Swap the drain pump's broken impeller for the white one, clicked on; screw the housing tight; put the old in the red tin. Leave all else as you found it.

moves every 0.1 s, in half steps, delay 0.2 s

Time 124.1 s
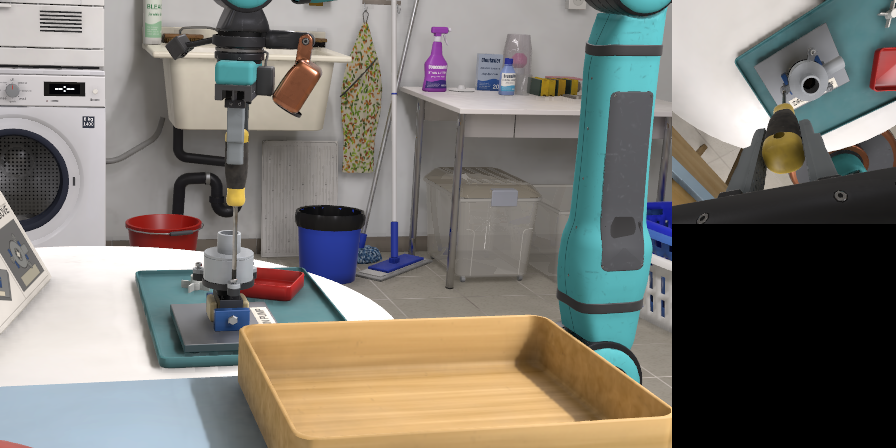C513 R473570612500600500504500600031

R503496503498636500500
R503496503498640501500
R504496502498642501500
R500496500500642500500
R500498500500644500500
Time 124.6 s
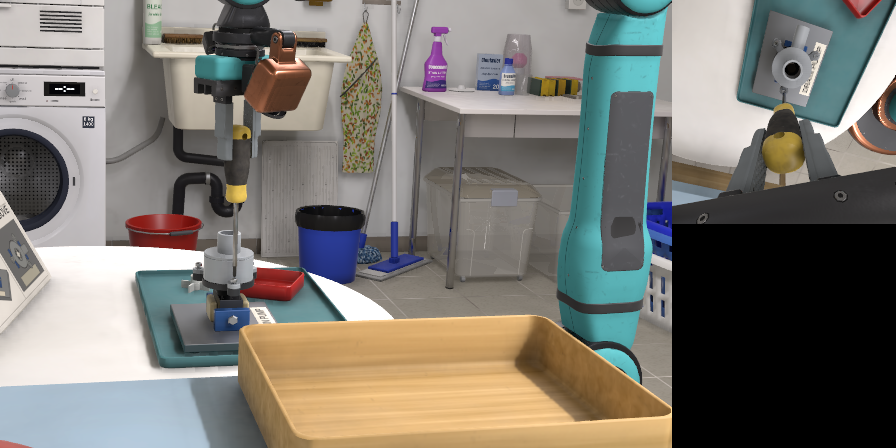C513 R473569612500600500584500554031

R500498500500644500500
R502498500500644500500
R502496502500642500500
R502496501500642500500
R501498502500642500500
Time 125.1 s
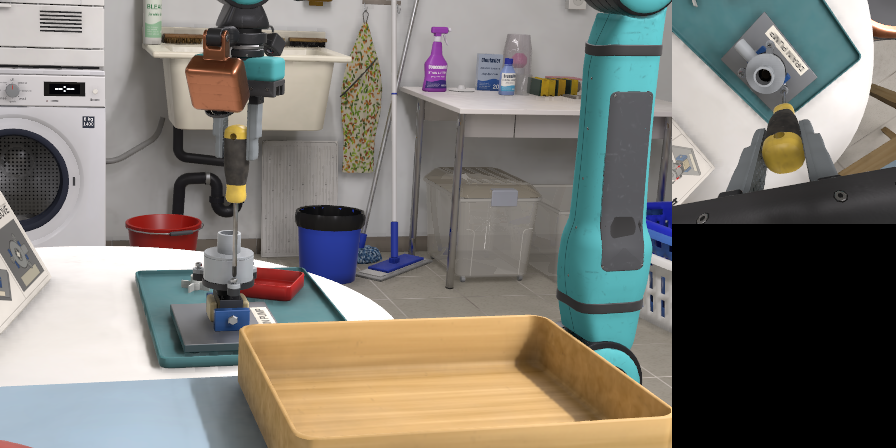C513 R473569612500600500590500457031

R501498502500642500500
R503498503500642500500
R503498502500644500500
R504496499502644501500
R502496498502644500500
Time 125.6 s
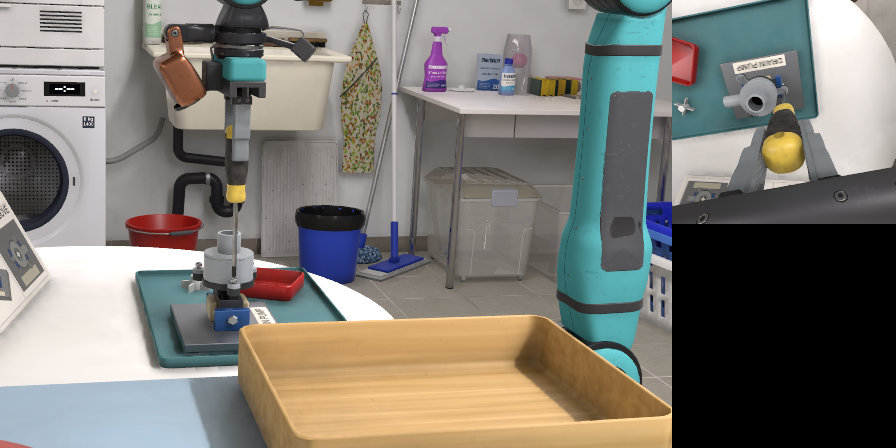C513 R473569612500600499522499402031

R504496502500642500500
R502498501500642500500
R503498501500642500500
R503498500500642500500
R503498500500644500500
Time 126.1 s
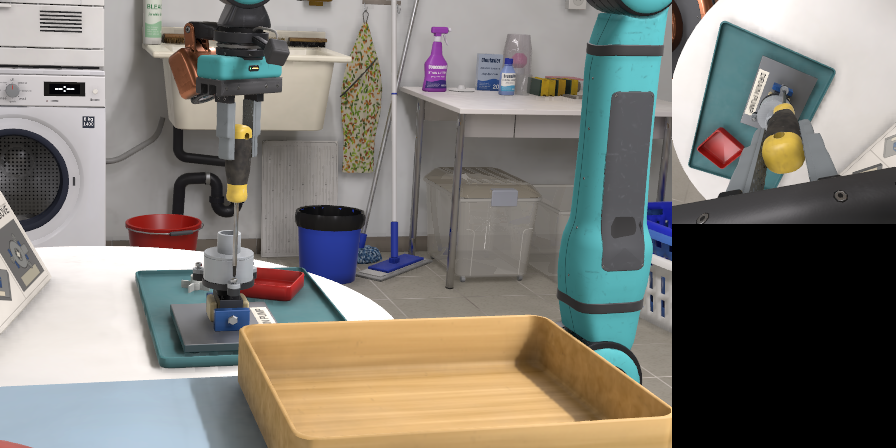C513 R473569612500600499428500430031

R503498499500640500500
R502504499500606500500
R502510498
R500512500500490498500
R502506502500428500500
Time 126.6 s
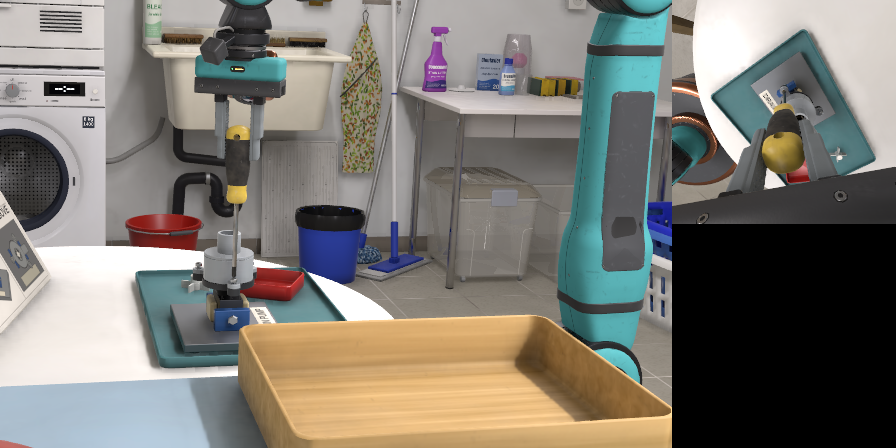C513 R473569612499600500401499514031

R502504502500384500500
R502502502500364500500
R502502502500356500500
R501504503500356500500
R502504501500354500500
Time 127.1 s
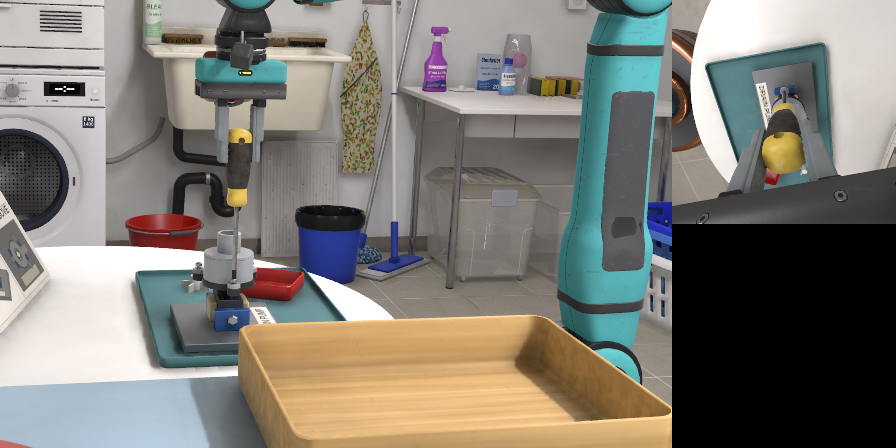C513 R473570612500600500409500459031

R500504500500356500500
R500504500500354500500
R500504500500356500500
R502504500500354500500
R502504500500356500500
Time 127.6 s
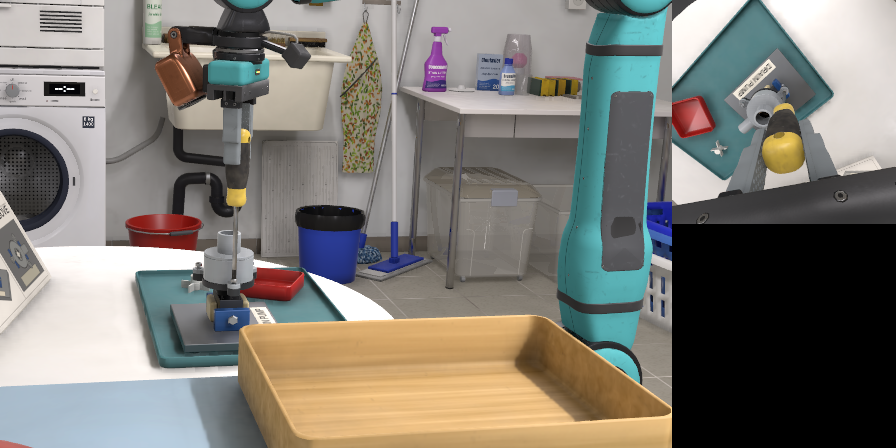C513 R473570612500600500497500400031

R502504500500354500500
R503504499500356500500
R503504499500354500500
R503504500500356500500
R501504502499354498500
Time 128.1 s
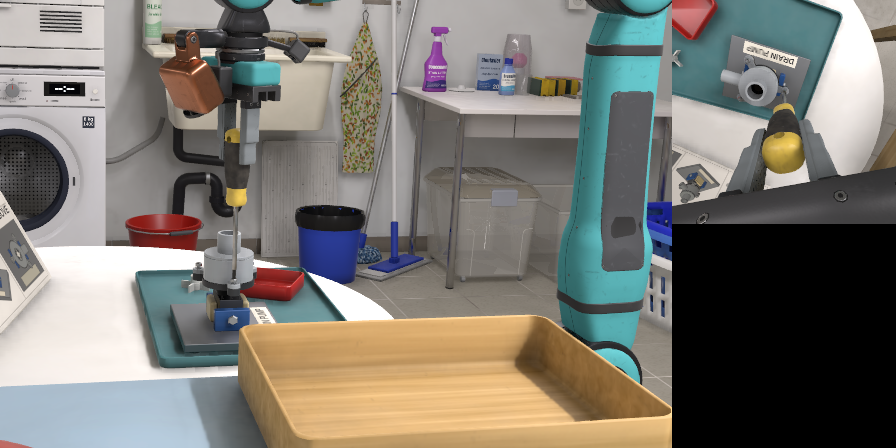C513 R473570612500600500577501436031

R501504502499356498500
R500504500500354498500
R502504500500356500500
R502504500500354500500
R502504501500356500500
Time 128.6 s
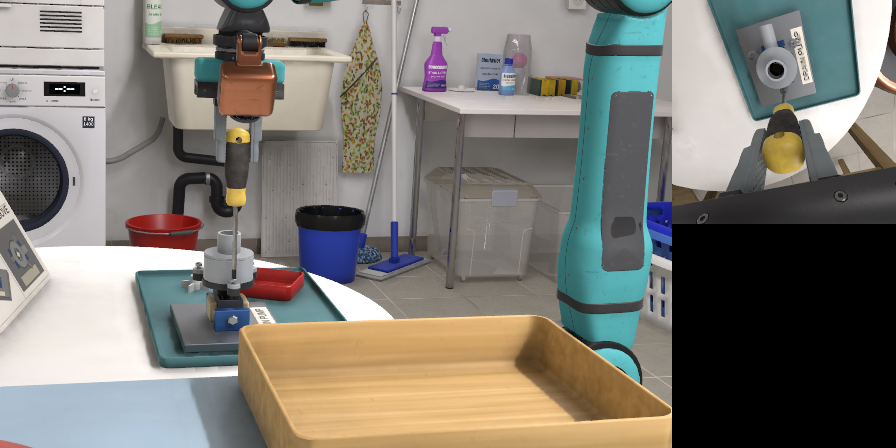C513 R473570612500600500595500532031

R502504501500354500500
R501504501500356500500
R503498501500384500500
R503490501500428500500
R502488498502494500500
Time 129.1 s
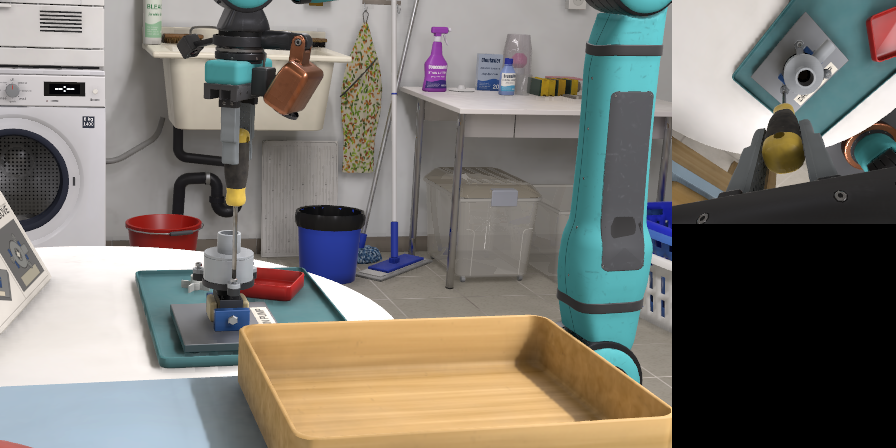C513 R473570612500600499524501597031

R502488502500560500500
R502492502500608500500
R502496502500632500500
R502496499500640500500
R502496499500642500500
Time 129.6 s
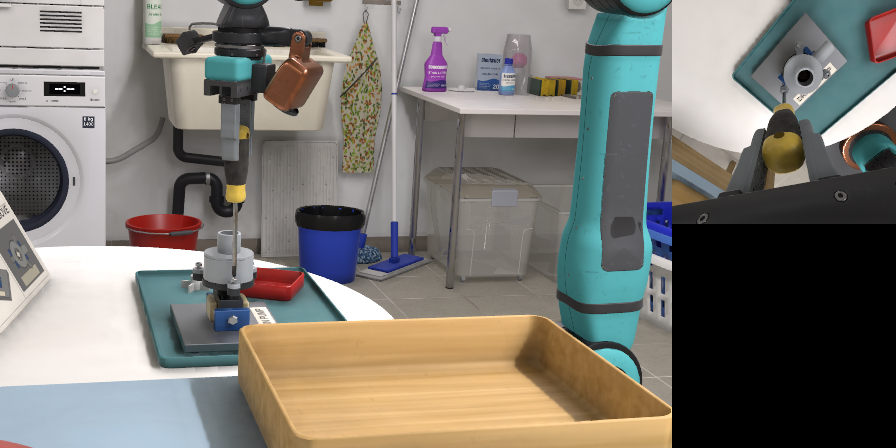C513 R473569612500600500541500591031

R504496502498644501500
R503498502499644502500
R502498501500642500500
R502498500500642500500
R502498500500642500500
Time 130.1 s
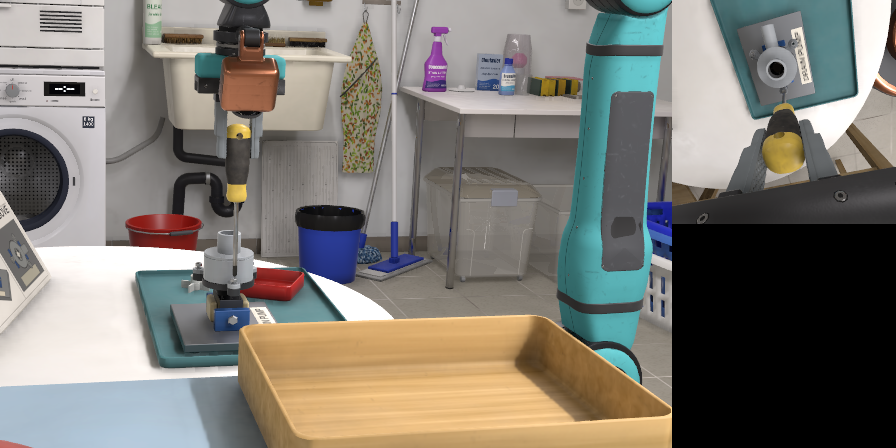C513 R473569612500600500600500504031

R502496502500642500500
R501496502500642500500
R501496502500644500500
R501498501500644500500
R503498502500644500500
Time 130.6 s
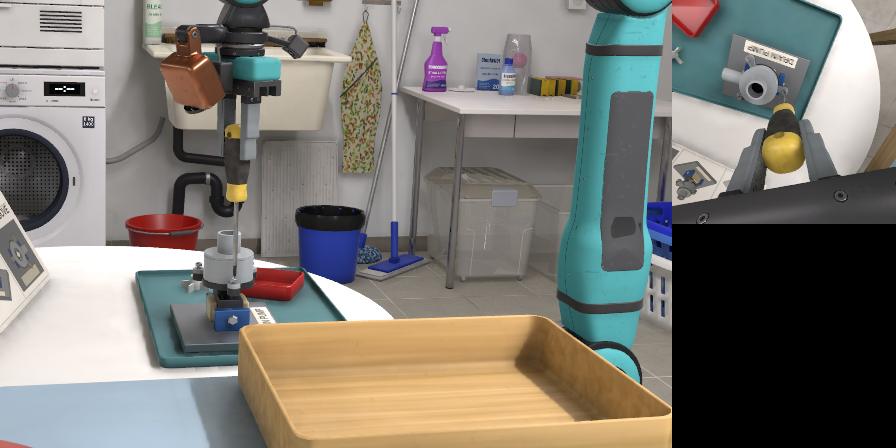C513 R473569612500600500565500424031

R504498502500642500500
R504498501500642500500
R502496498502642500500
R502496498502642500500
R503496501500644500500
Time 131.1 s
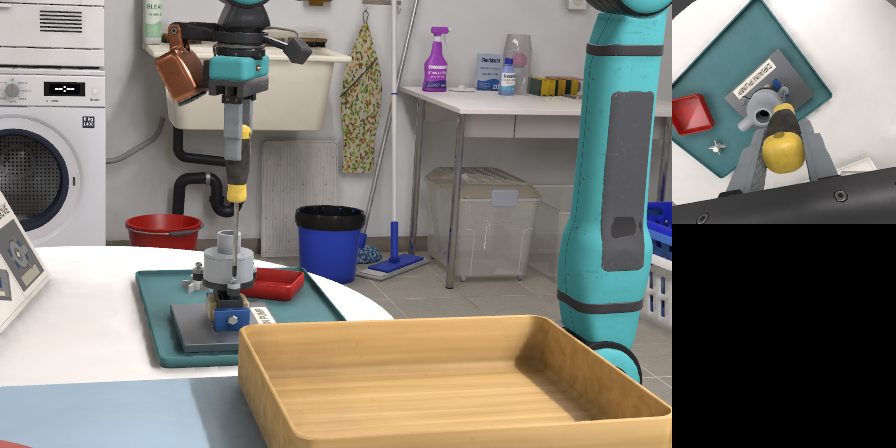C513 R473569612500600499469499405031

R503498500500644500500
R503498500500644500500
R503498499500642500500
R503498499500622500500
R502496500500580500500
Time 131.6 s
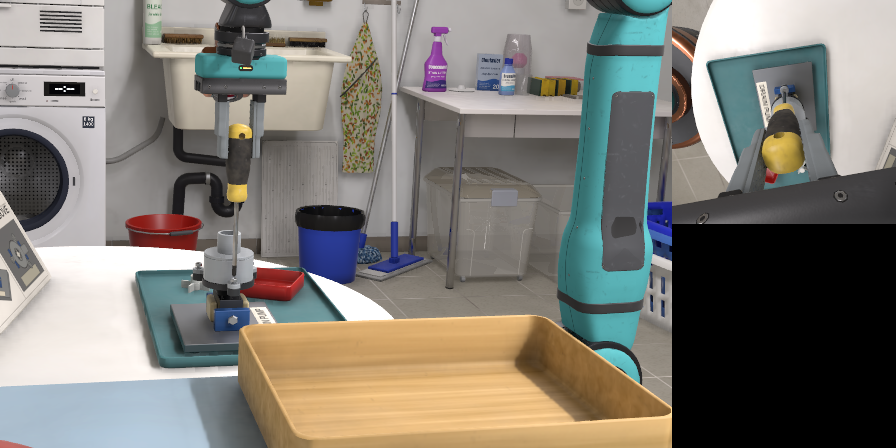C513 R473569612500600500403500476031

R502496500
hold
R502498500
hold
hold
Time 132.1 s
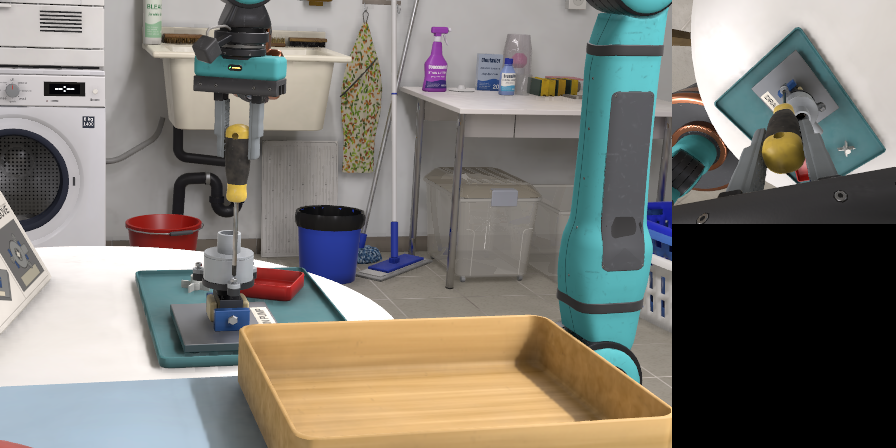C513 R473569611500600500402500521031

R502504500500502500500
R502512500500496500500
R502512502500460500500
R500506502500416500500
R502502502500380500500
R502502502500364500500
R502502502500358500500
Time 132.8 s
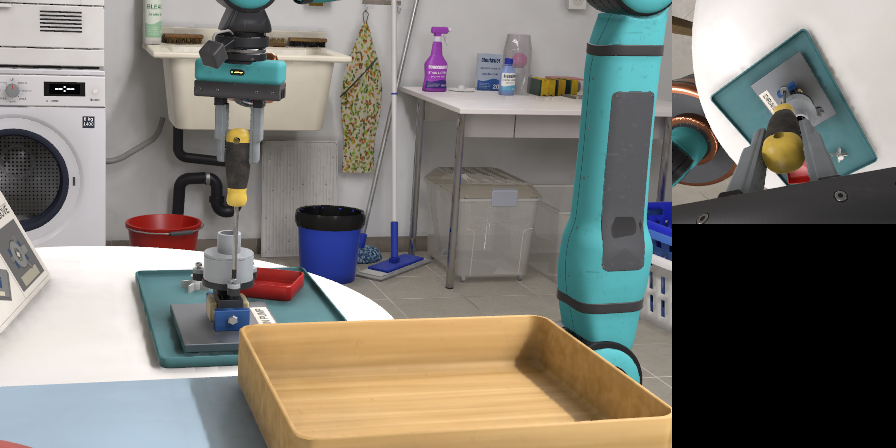C513 R473570611500600500400500503031

R502502501500356500500
R502504501500356500500
R501504501500356500500
R501504502500356500500
R501504502500356500500
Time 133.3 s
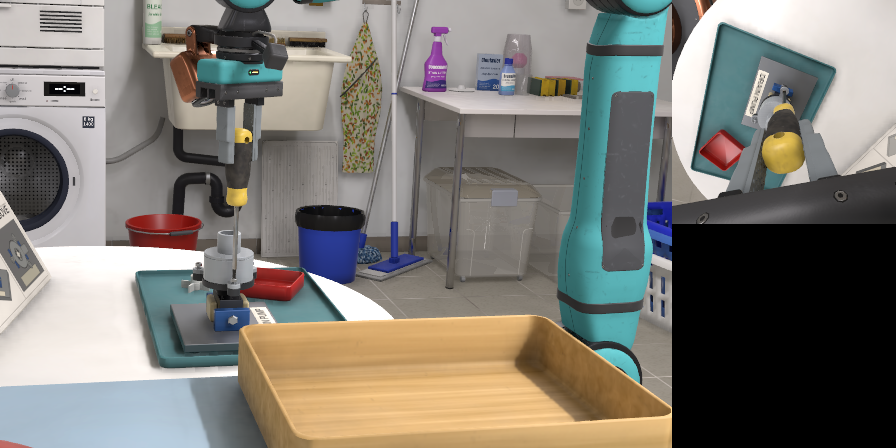C513 R473570612500600500450500413031

R500504500500356500500
R502504500500356500500
R502504500500356500500
R502504501500356500500
R502504501500356500500
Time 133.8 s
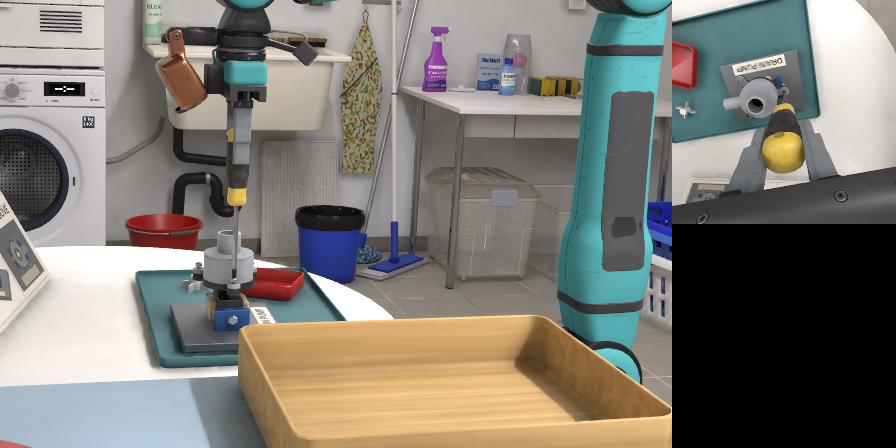C513 R473570612499600500547500412031

R500504503499356499500
R498504501499356498500
R503504501500356500500
R502504498502356500500
R502504496502356500500
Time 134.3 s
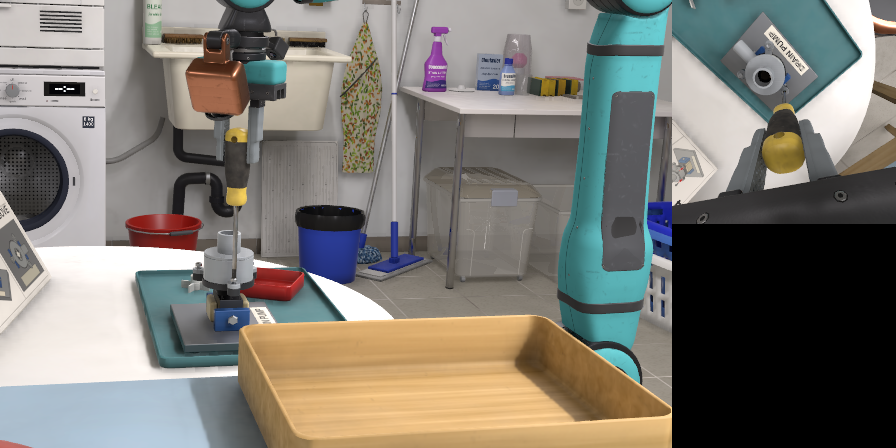C513 R473570612499600499599500483031

R502504499502356500500
R500504500501356498500
R504504501500356500500
R503504503500356500500
R503498501500388500500
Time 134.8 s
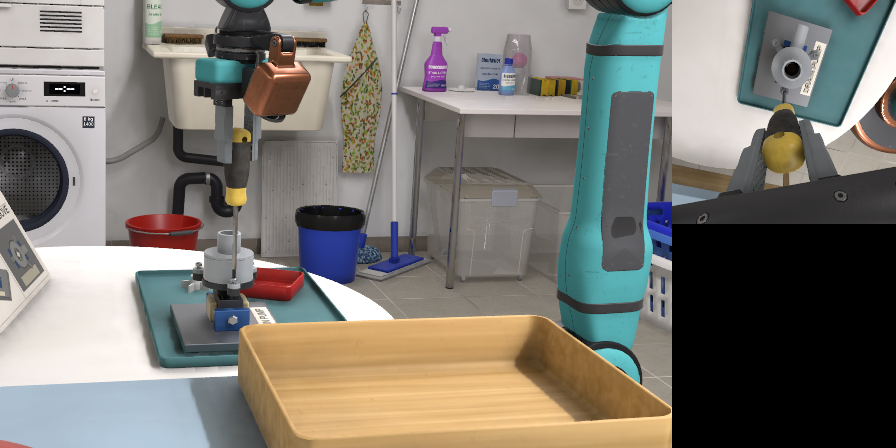C513 R473570611499600500559501581031

R503490501
R500488498502504498500
R502488500500566500500
R502492500500612500500
R502496502500634500500
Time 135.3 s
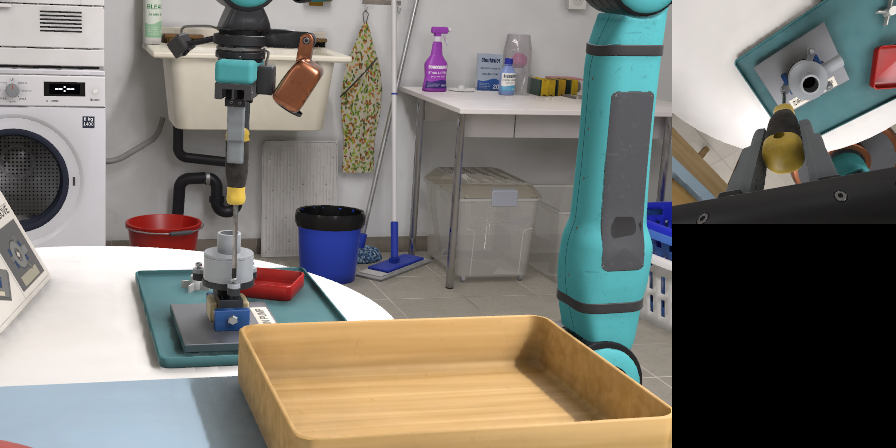C513 R473569611500600500507500600031

R502496499500640500500
R500496500500642500500
R504496502499642501500
R502498504497642500500
R503498503497642501500
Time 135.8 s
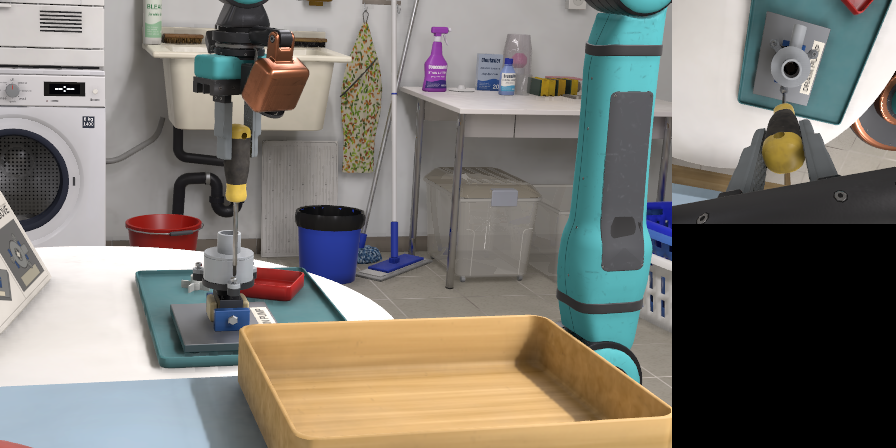C513 R473569611500600500581500559031

R500498500500642500500
R502498502500642500500
R502496502500642500500
R503496501500642500500
R503496501500644500500
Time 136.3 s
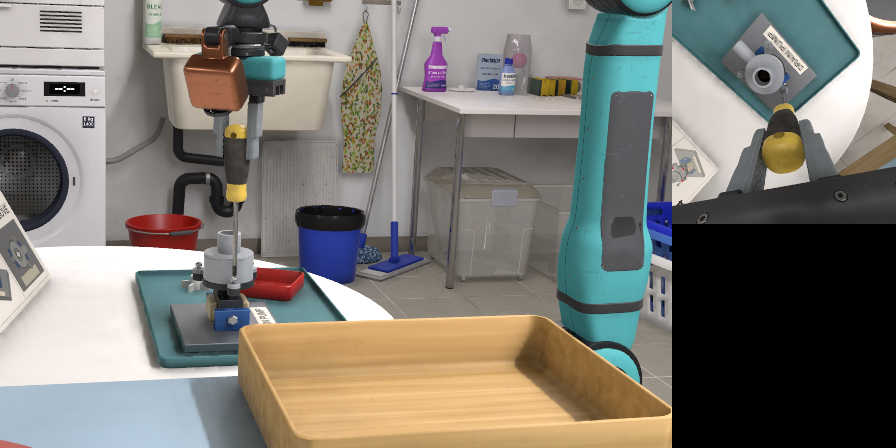C513 R473569612500600500589500454031

R501498501500644500500
R502498501500644500500
R502498501500642500500
R502498500500642500500
R504498500500642500500
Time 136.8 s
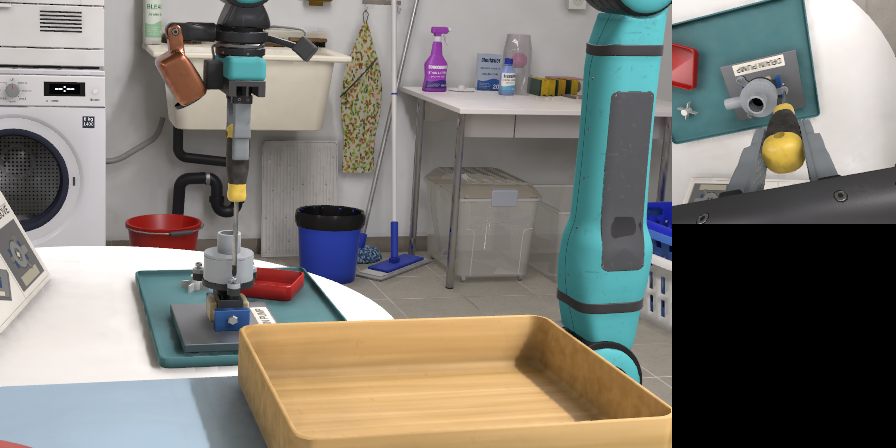C513 R473569612500600499507499400031

R504496501500642500500
R504496500500644500500
R503496500500644500500
R500498497501644499500
R499498497501642498500
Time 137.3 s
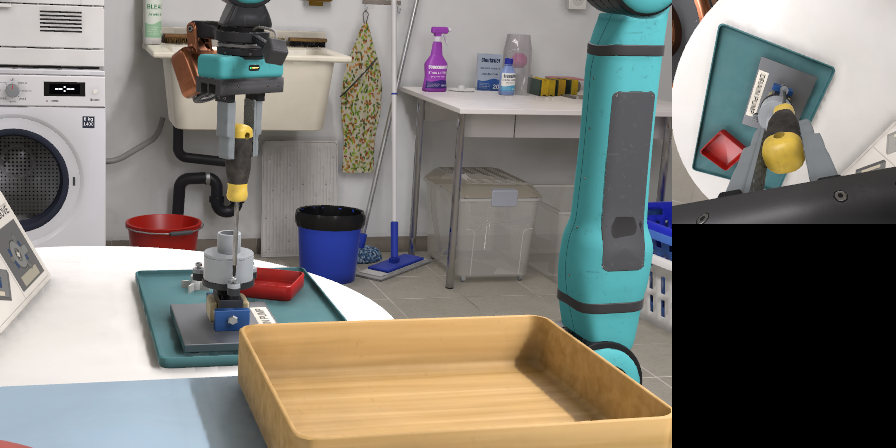C513 R474568612499600500419499441031

R499502497501618498500
R502508500500576500500
R504512500500510500500
R503508504498444500500
R502504502500394500500
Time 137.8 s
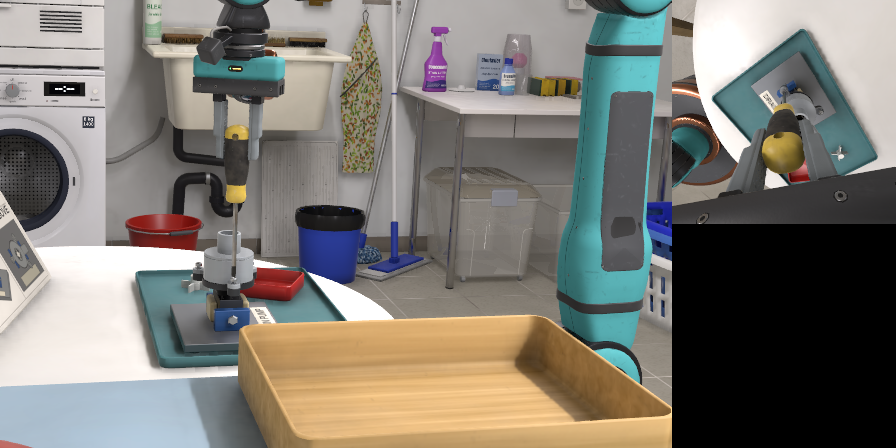C513 R473569611500600500402500518031

R502502502500368500500
R502502502500358500500
R502502501500356500500
R502504501500356500500
R502504501500356500500
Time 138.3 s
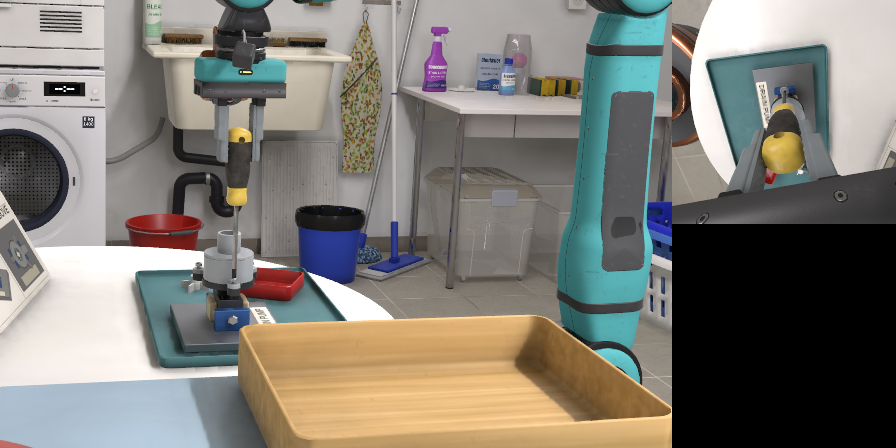C513 R473570612500600500416500446031

R501504502500354500500
R501504502500354500500
R501504502500354500500
R502504500500356500500
R502504500500356500500
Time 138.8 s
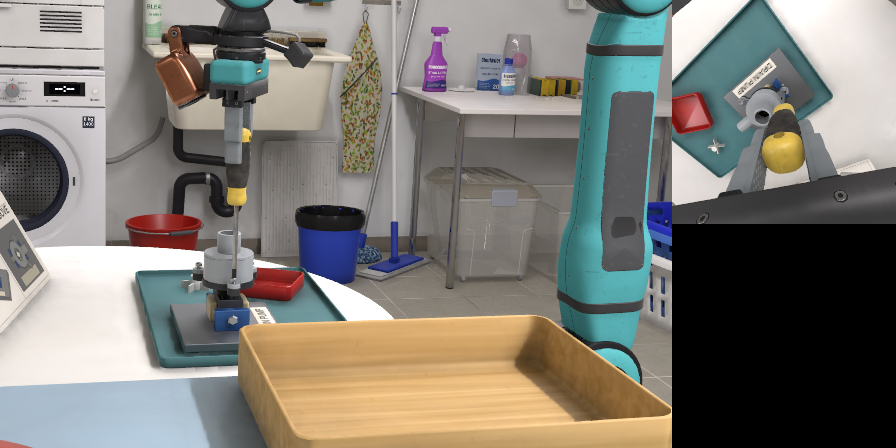C513 R473570612500600500491500400031

R502504501500356500500
R502504501500354500500
R502504501500354500500
R500504497502356499500
R501504497502356499500
